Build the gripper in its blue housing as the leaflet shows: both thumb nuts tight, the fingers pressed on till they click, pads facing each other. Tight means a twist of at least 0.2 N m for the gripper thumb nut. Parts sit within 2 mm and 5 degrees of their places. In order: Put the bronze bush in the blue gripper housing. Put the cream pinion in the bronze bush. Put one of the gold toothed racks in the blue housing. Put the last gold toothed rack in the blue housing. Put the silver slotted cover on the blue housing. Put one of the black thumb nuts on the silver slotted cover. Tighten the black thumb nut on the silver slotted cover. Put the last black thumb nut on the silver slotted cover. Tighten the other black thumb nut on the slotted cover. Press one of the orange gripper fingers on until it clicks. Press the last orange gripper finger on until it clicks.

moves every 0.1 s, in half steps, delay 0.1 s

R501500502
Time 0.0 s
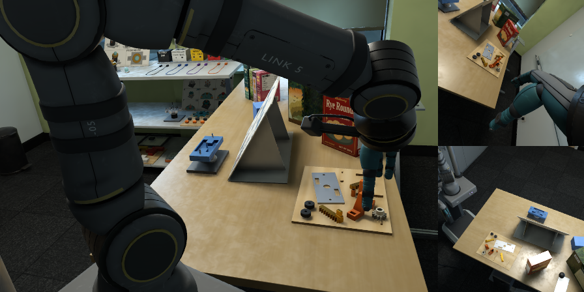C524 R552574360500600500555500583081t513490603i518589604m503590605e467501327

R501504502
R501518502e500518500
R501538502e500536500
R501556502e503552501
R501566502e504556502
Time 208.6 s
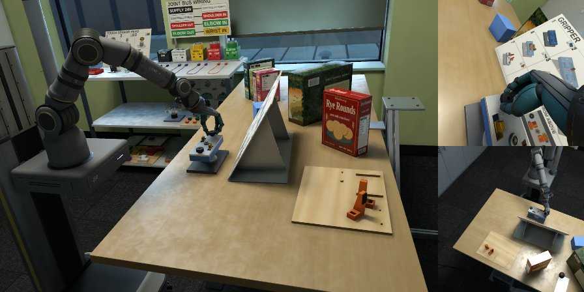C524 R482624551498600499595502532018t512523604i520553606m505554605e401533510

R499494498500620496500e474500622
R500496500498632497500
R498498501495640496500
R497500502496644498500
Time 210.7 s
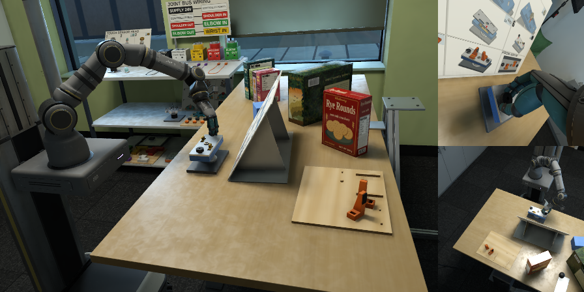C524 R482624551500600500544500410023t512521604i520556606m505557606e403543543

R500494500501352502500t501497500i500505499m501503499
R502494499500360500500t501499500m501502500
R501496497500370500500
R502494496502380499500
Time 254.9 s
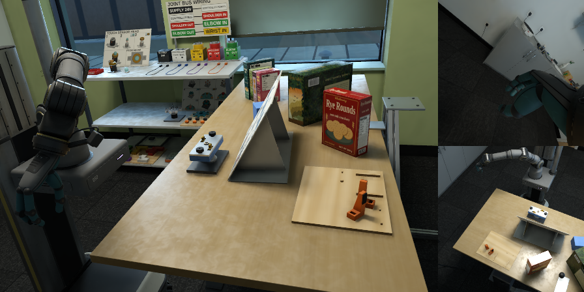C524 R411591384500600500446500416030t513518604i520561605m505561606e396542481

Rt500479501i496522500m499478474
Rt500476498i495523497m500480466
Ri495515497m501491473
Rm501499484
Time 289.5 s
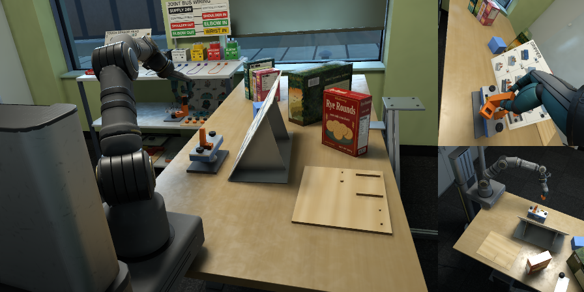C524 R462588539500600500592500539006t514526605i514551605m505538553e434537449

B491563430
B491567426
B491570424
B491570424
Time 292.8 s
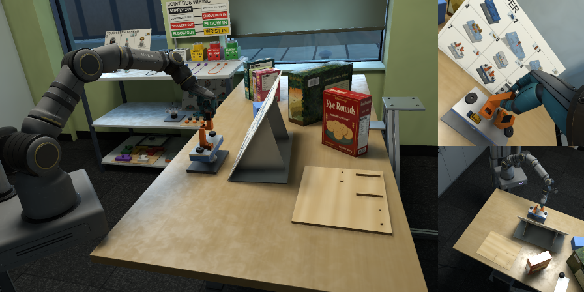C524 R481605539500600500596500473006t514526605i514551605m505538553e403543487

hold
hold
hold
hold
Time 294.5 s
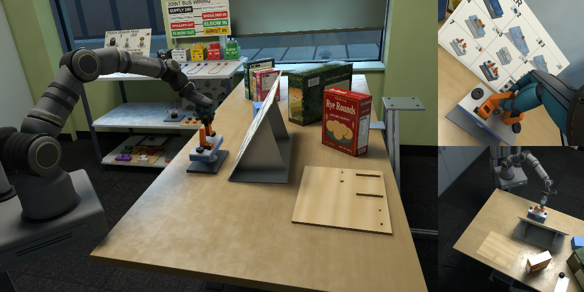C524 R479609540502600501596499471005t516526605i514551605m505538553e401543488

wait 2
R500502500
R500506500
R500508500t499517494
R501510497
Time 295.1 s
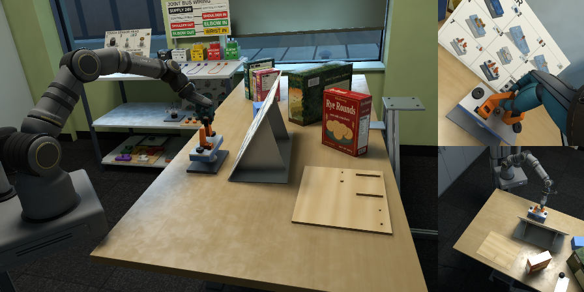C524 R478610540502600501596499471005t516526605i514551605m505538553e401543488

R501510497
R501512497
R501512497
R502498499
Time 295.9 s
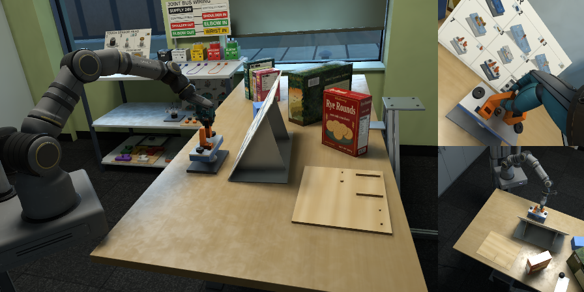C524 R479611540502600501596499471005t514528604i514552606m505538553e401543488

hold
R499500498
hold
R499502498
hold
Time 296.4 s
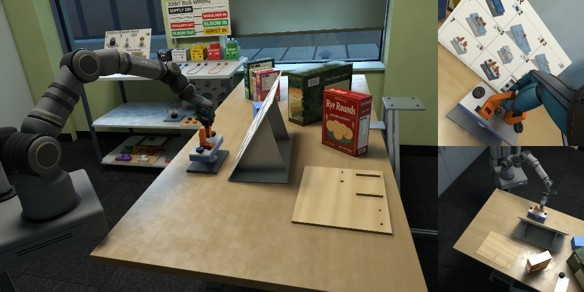C524 R478611540502600501596499471005t514528604i514552606m505538553e401543488

R501504497t500515495
hold
R503502498
hold
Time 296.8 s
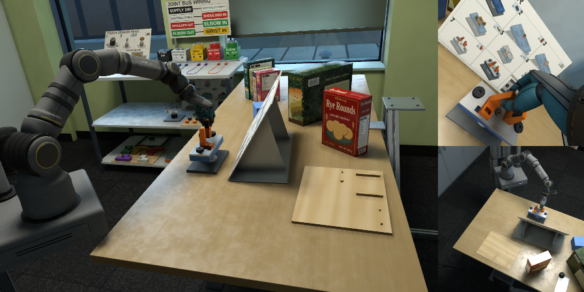C524 R478611540502600501596499471005t514528604i514552606m505538553e401543488

R503502501
R501502502
R498502501
hold
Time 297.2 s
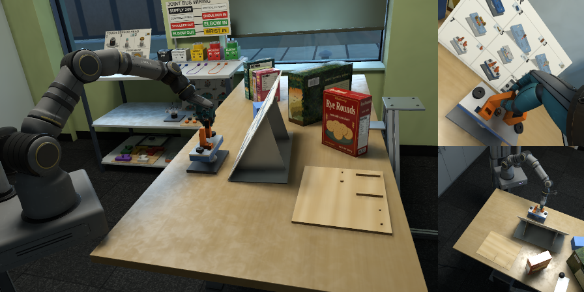C524 R479612540502600501596499471005t514528604i514552606m505538553e401544488

R496502498
R498502497
R500502496
R502502496
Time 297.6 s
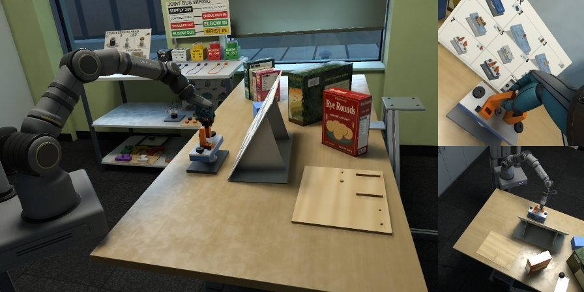C524 R478611540502600501596499471005t513528604i514552606m505538553e401543488

R505502497
R504502500
R504502502
R500502504
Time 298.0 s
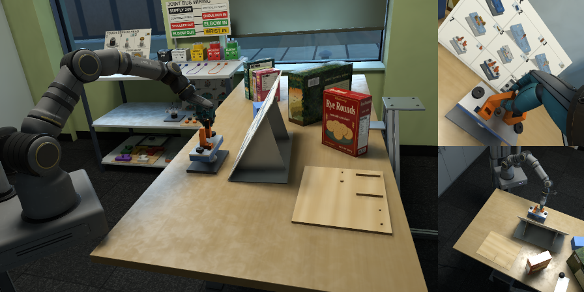C524 R479612539502600501596499471005t513528604i514552606m505538553e401543488

hold
R499500498
hold
hold
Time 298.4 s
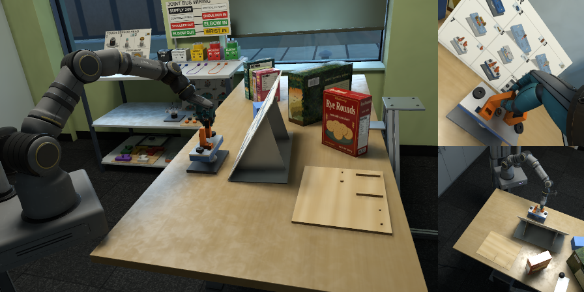C524 R479612540502600501596499471005t513528604i514552606m505538553e401544488

R499502498
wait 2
R500500500
R500496500
R502492499
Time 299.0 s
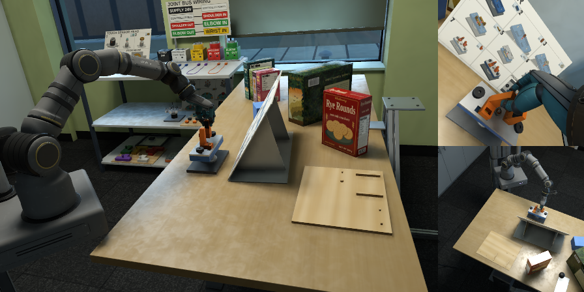C524 R478611540502600501596499471005t513528604i514552606m505538553e401543488

R501488497
R501488497
R502490499
R502494499
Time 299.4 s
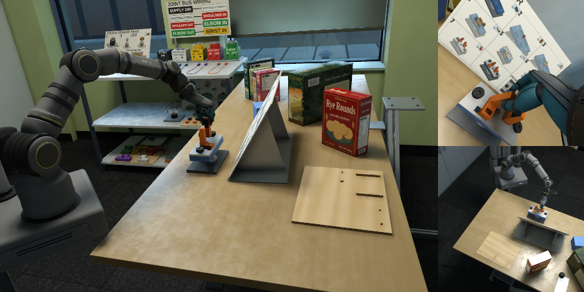C524 R478610540502600501596499471005t513527604i514552606m505538553e401543488

R502496499t502515495i502482493
hold
hold
hold
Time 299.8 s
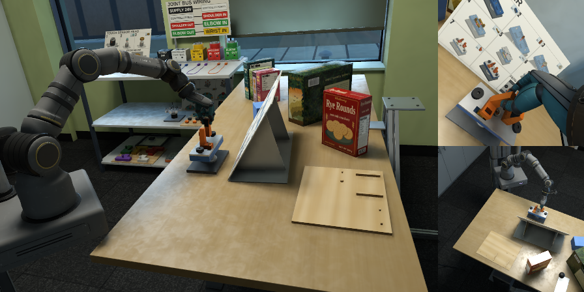C524 R478610540502600501596499471005t514527604i513552605m505538553e401543488

hold
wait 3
R502498499501498497500
R500498500500492493500
R500500500500490493500
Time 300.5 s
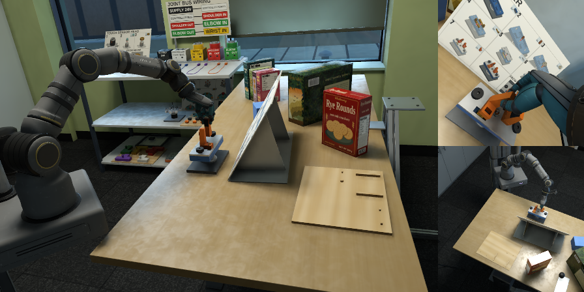C524 R479610540502600501596498471005t514527604i513552605m505538553e401543488

R500504500
R500506500
R500510500
R500512500
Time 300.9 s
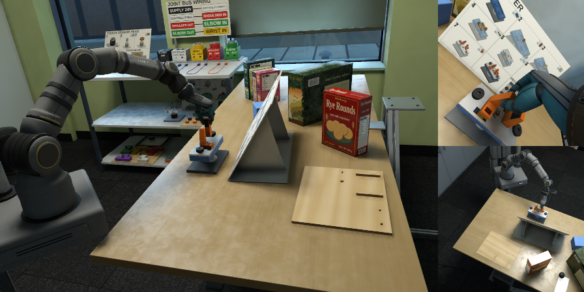C524 R479610540505600501597495475005t514527604i513552605m505538553e400542487

R502514499
R502514499
R501516497
R501512497
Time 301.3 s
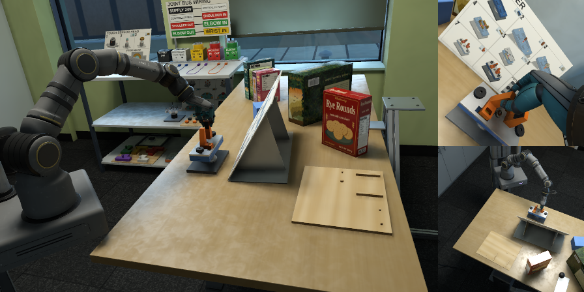C524 R479612540505600501597495475005t514527604i513552605m505538553e400542488

R501508497
hold
hold
hold
R500502500t501517494i504480492
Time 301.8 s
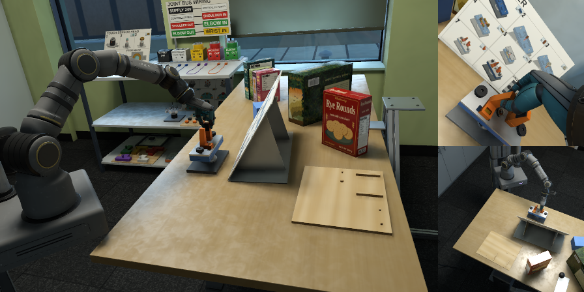C524 R479614540505600501597495475005t514527604i513552605m505538553e400543488

R498506501t501518494i504479491
R497510502t501519493
R495512503i500478490
R494514501i502479491
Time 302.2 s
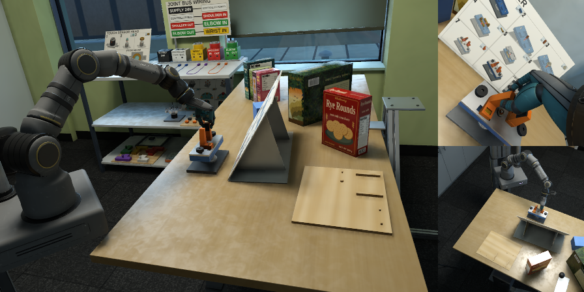C524 R478614540505600501597495475005t514527604i515552605m505538553e400543488

R494516501
R492520503
R492522505
Rt501516494i500477490
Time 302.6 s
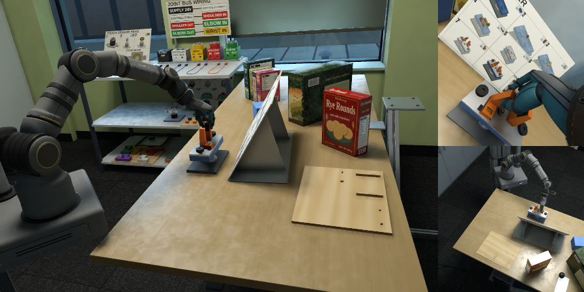C524 R478615540506600501597495475004t514529604i517553606m505538553e400543489

Rt501517493i500477491
hold
hold
hold
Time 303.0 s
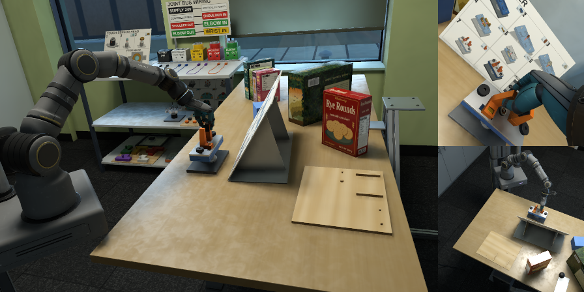C524 R478615541506600502597495475003t512531603i512555606m505538553e399543489

R502504499
R507492496
R507490496
R507488496
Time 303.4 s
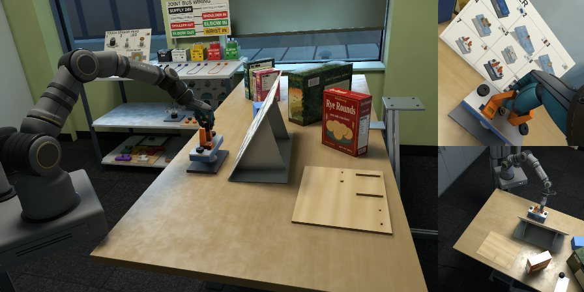C524 R478615541505600501597495476004t513530603i513554606m505538553e400543489

hold
Rt502519493i504479492
hold
R501494497
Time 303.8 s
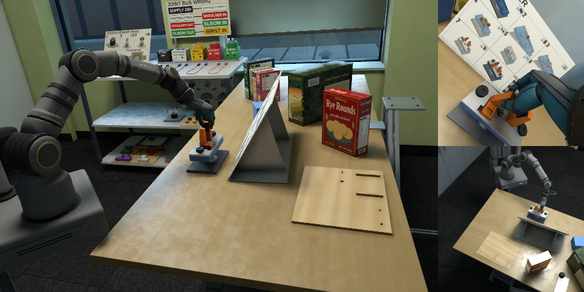C524 R478614540505600501597496475005t514527604i516552606m505538553e400543488

hold
hold
Rt500518494i497483493
R500496500t500516495i497485494
Rt500515495i497486495
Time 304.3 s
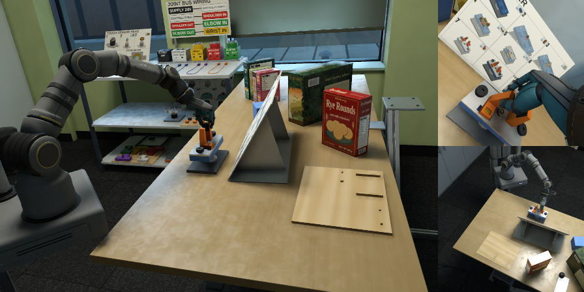C524 R478614540505600501597496475005t514527604i516552606m505538553e400543488

Rt501514496i500488496
Ri501489496
Rt502513496
hold
Ri501489497
hold
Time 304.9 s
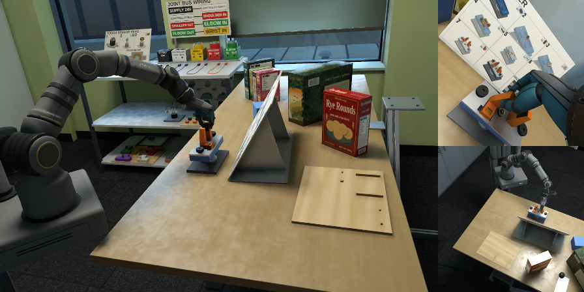C524 R478614540505600501597495475006t514527605i514552606m505538553e400543488

hold
Rt501506498i501494498
Rt501500500i501500500
Rt500499500i500501500
Rt500499500i500502500
R502500499t500498500i500502500
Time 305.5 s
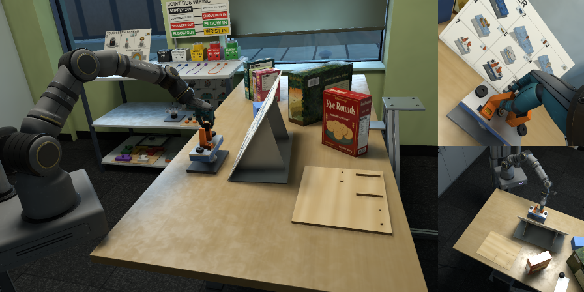C524 R478614540505600501597495475008t514525605i514554606m505538553e400543488

Rt500497500i500503500
Rt500494500i500506500m500499503
Rt499495500i499504499m500499506
Rm500499506
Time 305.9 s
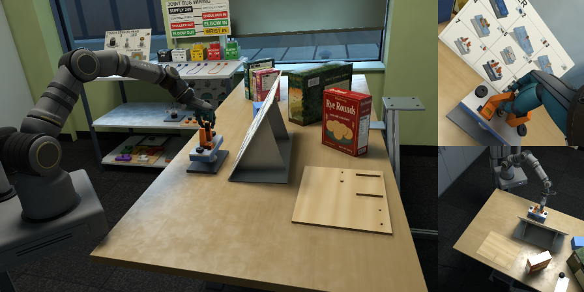C524 R479614540505600501597495475013t514522605i513557606m505537554e400543488

Rm500500505
Rm500500504
Rm500500502
Rm500500502
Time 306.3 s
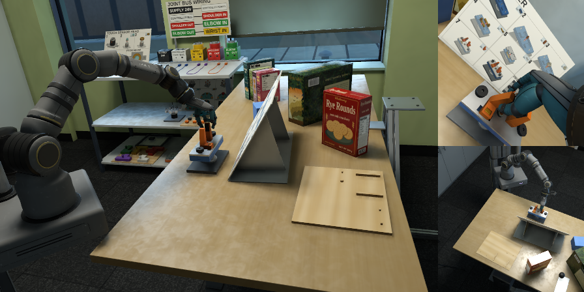C524 R478614540505600501597495475017t513519605i513560605m505536561e400543488

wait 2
R501490497
R501478497
R500454496
R497436492
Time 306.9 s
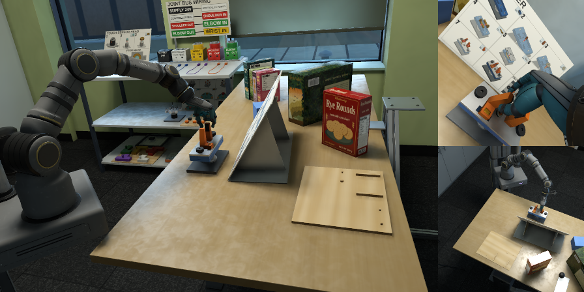C524 R478612540505600501597495475017t513519605i513560605m506536562e400543488

R486424473499500503500
R475424452
R465432432499500506500
R462442424499500506500
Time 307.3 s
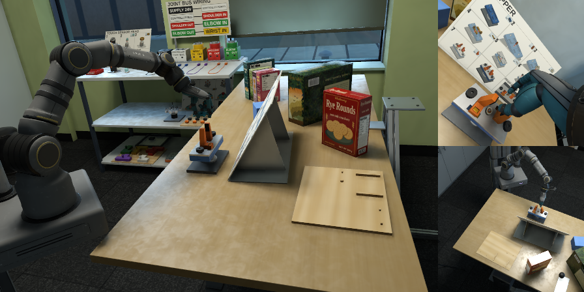C524 R475600534504600501597496476017t513519605i513560605m506536562e396535481

R466454430499500506500
R470464441499500506500
R478474457
R484482470498500504500
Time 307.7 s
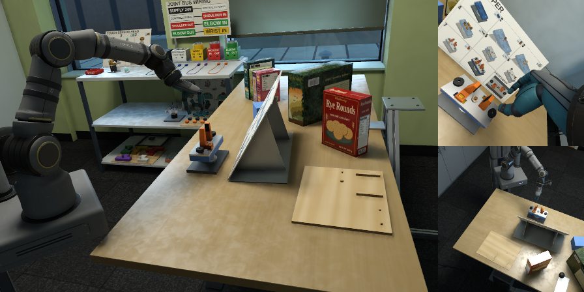C524 R470594525502600501597499476017t513519605i513560605m506536562e392529473

hold
hold
hold
hold
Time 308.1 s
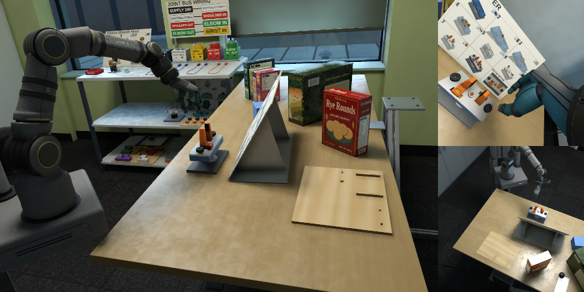C524 R469592523500600500597499476017t513519605i513560605m506536562e391527470

hold
hold
hold
hold
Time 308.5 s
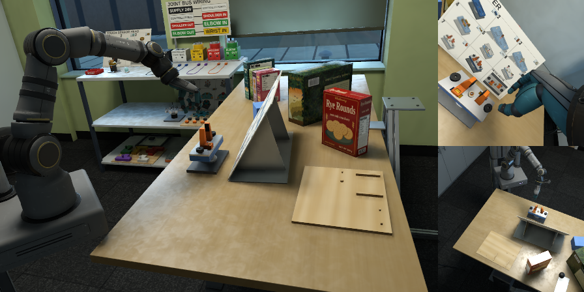C524 R469592523500600500597500476017t513519605i513560605m506536562e391527470

hold
hold
hold
hold
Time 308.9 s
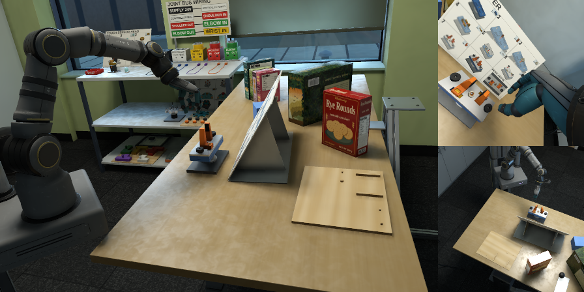C524 R469592523500600500597500476017t513519605i513560605m506536562e391527470

done
